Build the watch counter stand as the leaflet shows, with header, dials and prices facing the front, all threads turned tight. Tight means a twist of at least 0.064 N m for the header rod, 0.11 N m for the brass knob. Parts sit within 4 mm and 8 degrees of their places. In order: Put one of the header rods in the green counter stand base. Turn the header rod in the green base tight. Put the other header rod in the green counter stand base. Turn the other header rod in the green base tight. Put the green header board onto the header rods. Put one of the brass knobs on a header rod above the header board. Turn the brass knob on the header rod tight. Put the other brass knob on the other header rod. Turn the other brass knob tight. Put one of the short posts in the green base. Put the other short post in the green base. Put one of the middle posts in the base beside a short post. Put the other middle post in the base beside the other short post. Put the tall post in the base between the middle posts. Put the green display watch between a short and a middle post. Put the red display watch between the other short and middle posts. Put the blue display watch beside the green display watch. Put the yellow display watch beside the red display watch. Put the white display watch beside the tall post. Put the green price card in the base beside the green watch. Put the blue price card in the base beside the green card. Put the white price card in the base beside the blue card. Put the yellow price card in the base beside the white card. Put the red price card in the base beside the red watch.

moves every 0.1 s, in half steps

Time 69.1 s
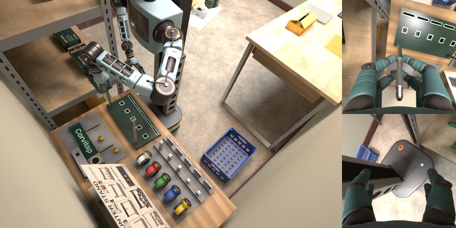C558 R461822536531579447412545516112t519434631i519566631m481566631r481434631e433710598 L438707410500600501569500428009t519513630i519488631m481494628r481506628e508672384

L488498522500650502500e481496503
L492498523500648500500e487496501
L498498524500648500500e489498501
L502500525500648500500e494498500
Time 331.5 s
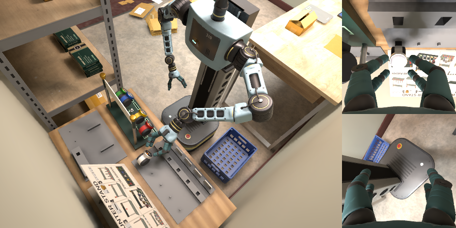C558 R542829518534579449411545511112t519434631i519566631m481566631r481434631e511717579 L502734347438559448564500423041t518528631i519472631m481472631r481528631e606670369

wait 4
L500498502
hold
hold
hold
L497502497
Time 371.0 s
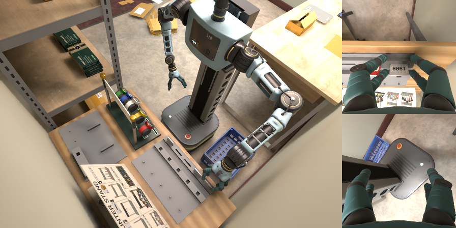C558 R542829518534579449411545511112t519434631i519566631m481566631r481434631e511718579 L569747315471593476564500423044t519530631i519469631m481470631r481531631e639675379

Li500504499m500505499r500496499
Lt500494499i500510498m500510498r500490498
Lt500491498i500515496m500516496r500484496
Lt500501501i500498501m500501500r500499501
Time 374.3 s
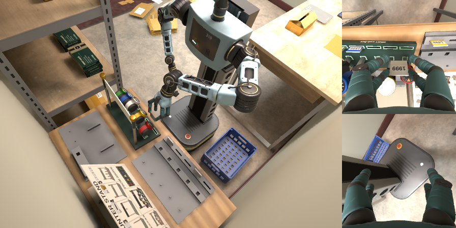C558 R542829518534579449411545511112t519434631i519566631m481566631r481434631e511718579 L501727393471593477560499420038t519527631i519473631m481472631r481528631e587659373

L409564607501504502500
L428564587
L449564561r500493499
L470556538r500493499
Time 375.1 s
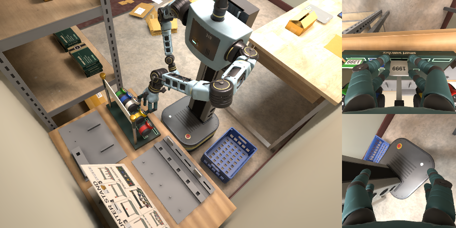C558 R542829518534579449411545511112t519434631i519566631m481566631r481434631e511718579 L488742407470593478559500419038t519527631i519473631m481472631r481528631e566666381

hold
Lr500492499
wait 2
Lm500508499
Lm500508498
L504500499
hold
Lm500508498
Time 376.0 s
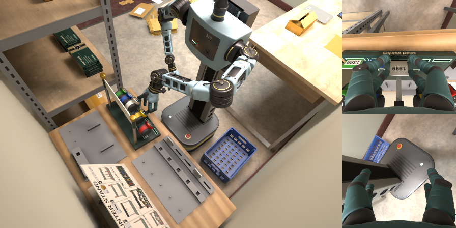C558 R542829518534579449411545511112t519434631i519566631m481566631r481434631e511718579 L488742407470593478559500419038t519527631i519473631m481472631r481528631e566666381

hold
L502498499
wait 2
L502498499502500500500r500491498
L502498499505500503500
L505500497511502505500
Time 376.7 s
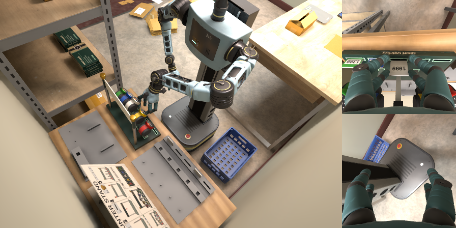C558 R542829518534579449411545511112t519434631i519566631m481566631r481434631e511718579 L488742407469593479559502419038t519527631i519473631m481472631r481528631e567666380

L505500497515502508500m500509498
L505504495515502508500
L505506497511500507500
L505506495
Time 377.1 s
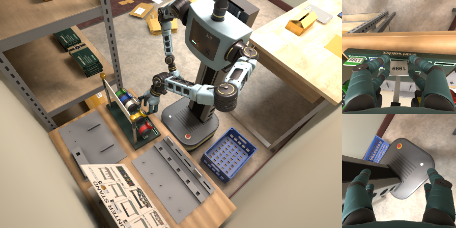C558 R542829518534579449411545511112t519434631i519566631m481566631r481434631e511718579 L488743407466593486558510419038t519527631i519473631m481472631r481528631e571668378

L505506497502500500500
L502506500495500495500
L499508504488500491500r500491498
L499508506486500490500e465488522
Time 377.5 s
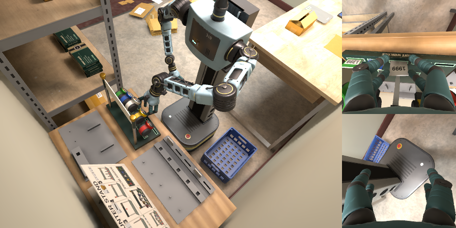C558 R542829518534579449411545511112t519434631i519566631m481566631r481434631e511718579 L489744407468593484558506419038t519527631i519473631m481472631r481528631e570668378

L499506506486500490500e468490521
hold
hold
hold
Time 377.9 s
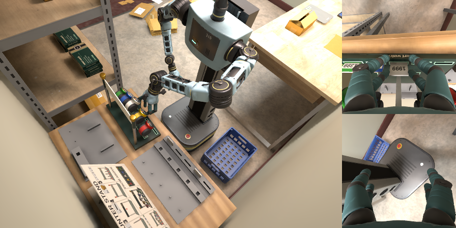C558 R542829518534579449411545511112t519434631i519566631m481566631r481434631e511718579 L488744407471594479558500419038t519527631i519473631m481472631r481528631e566667381

hold
L502504500r500490498
L502510500t500506499i500494500m500504499r500496498
L502512500m500503499r500497498
L502510500t500504500m500502499r500498499
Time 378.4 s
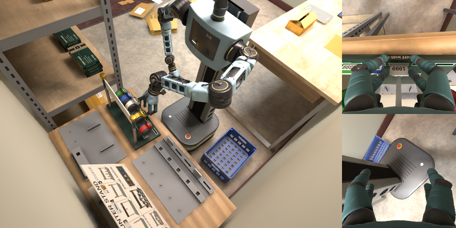C558 R542829518534579449411545511112t519434631i519566631m481566631r481434631e511718579 L488746407471594479559500419046t519532631i519469631m481472631r481528631e565668381

Lm500501499r500499499
Lr500499500
Lm500501500r500500499
Lm500499500r500501500
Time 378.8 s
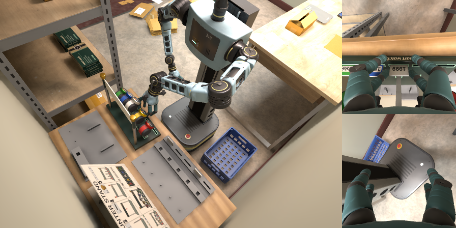C558 R542829518534579449411545511112t519434631i519566631m481566631r481434631e511718579 L488746407471593479558500419049t519533631i519467631m481471630r481529630e565668381

hold
Lm500498501r500501501
L502500499m500497501r500502501
Lm500497501r500503501
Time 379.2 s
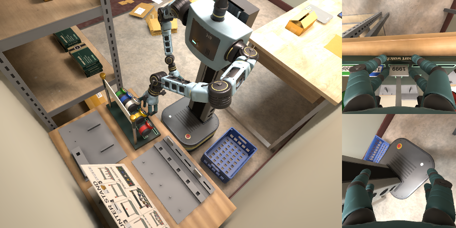C558 R542829518534579449411545511112t519434631i519566631m481566631r481434631e511718579 L488746407471593479558500419049t519533631i519467631m481470631r481531631e565668381

Lm500496500
L502500500m500496500
L505500503
L509498506m500496500
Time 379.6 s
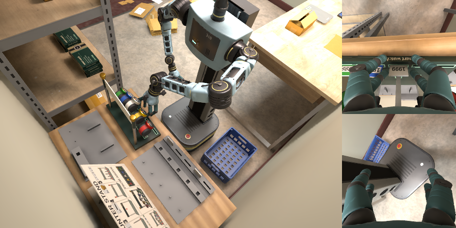C558 R542829518534579449411545511112t519434631i519566631m481566631r481434631e511718579 L489747407471593479558500419049t519533631i519467631m481468631r481533631e565668381

L515498508
L522494510
L530490503m500500501
L541484494t500501500i500499500m500501500
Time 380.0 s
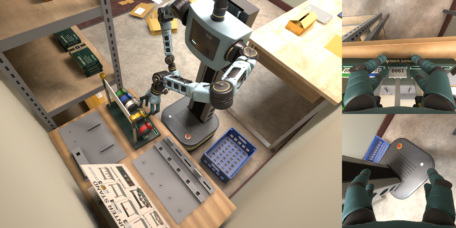C558 R542829518534579449411545511112t519434631i519566631m481566631r481434631e511718579 L491746408471593479558500419049t519533631i519467631m481466631r481533631e567668380

L563480473500498500500m500501500
L588480452500496500500e586480460
L613480428500494502500e619480454
L626480408498494501500
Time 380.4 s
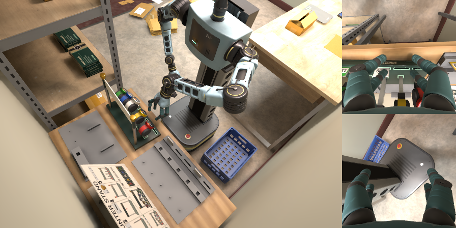C558 R542829518534579449411545511112t519434631i519566631m481566631r481434631e511718579 L505742400471593478560500420051t519534631i519467631m481466631r481533631e579665374

L619480388498494501500
L607482372500494500500
L583486366500494500500
L564490370500494500500
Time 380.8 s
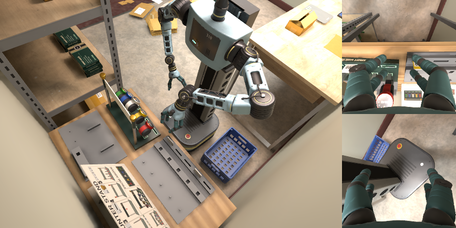C558 R542829518534579449411545511112t519434631i519566631m481566631r481434631e511718579 L521740380470593477562501422051t519534631i519467631m481466631r481533631e604665369

L545498394e569506505
L532506423498496500500
L517508457
L509510480
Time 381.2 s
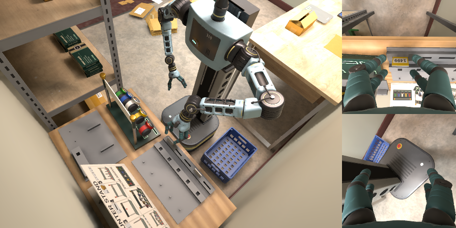C558 R542829518534579449411545511112t519434631i519566631m481566631r481434631e511718579 L526740368471593477564501423051t519534631i519467631m481466631r481533631e614666370

hold
hold
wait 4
L501498504
hold
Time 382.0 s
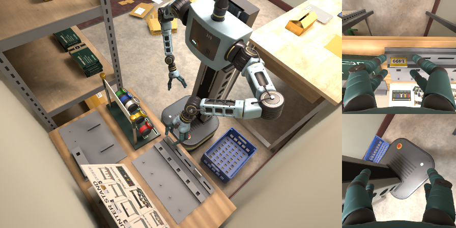C558 R542829518534579449411545511112t519434631i519566631m481566631r481434631e511718579 L526741367471593476564500423051t519534631i519467631m481466631r481533631e614666370

hold
hold
hold
L500504502
L501510502
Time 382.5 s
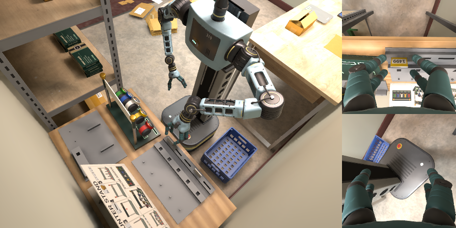C558 R542829518534579449411545511112t519434631i519566631m481566631r481434631e511718579 L526741368471593476564500423051t519534631i519467631m481466631r481533631e614666370

L502520500
L502526500
L502526500
L501520502
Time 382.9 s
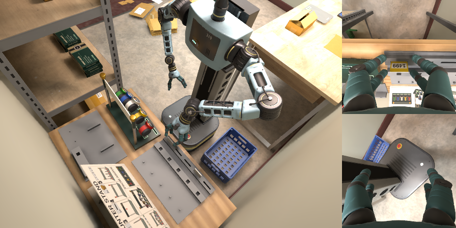C558 R542829518534579449411545511112t519434631i519566631m481566631r481434631e511718579 L526745368471593476564500423051t519534631i519467631m481466631r481533631e613667370

L501512502
L501506502
hold
hold
hold
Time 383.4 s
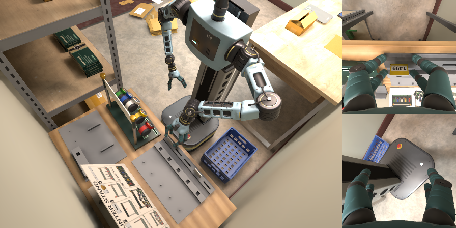C558 R542829518534579449411545511112t519434631i519566631m481566631r481434631e511718579 L526747368471593476564500423051t519534631i519467631m481466631r481533631e612668370

Lt500495500i500505500m500505500r500495500
hold
Lt500495500i500505500m500505500
Lt500497499i500504499m500505499r500495499
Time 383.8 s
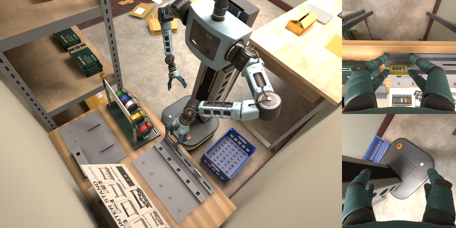C558 R542829518534579449411545511112t519434631i519566631m481566631r481434631e511718579 L526747368471593476564500423041t519528631i519471631m481471631r481529631e612668370

Lt500494499i500510498m500510498r500490498
Lt500499500i500501500m500502500r500498500
hold
hold
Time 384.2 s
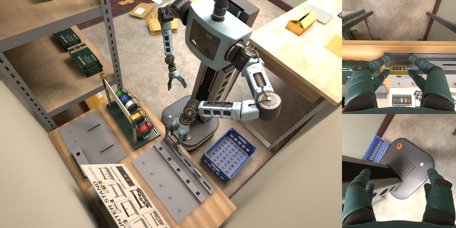C558 R542829518534579449411545511112t519434631i519566631m481566631r481434631e511718579 L526747368471593476564500423036t519526631i519474631m481471631r481529631e612668370

L502490500t500501500
L501476502m500503500
L499452504
L494430509r500497499
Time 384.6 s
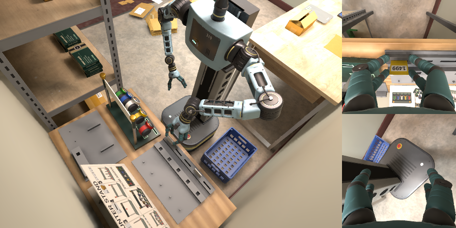C558 R542829518534579449411545511112t519434631i519566631m481566631r481434631e511718579 L526742368471593476564500423038t519527631i519473631m481471631r481529631e613667370

L480418522500502500500
L462416538m500503499
L440432559500504500500m500504499r500497499e436462500
L421454575500504500500e406460503
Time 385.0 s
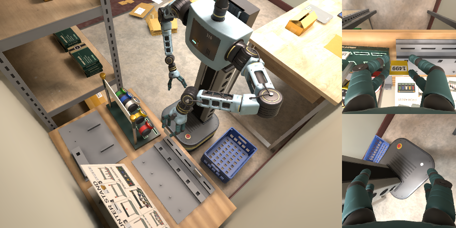C558 R542829518534579449411545511112t519434631i519566631m481566631r481434631e511718579 L519730374471593476563500422038t519527631i519473631m481472631r481529631e610663370

L410488587500506500500r500496499
L407520592500506500500
L410550587500506500500m500504499
L418568580500506500500r500495500
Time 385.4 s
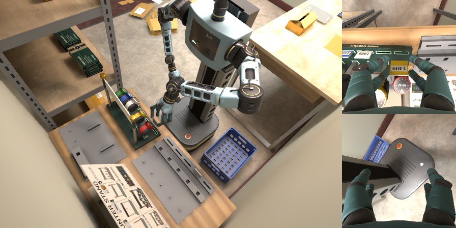C558 R542829518534579449411545511112t519434631i519566631m481566631r481434631e511718579 L504733388471593477561499421038t519527631i519473631m481472631r481529631e591660372

L437566562
L457550547501504502500
L477530527m500505499
hold
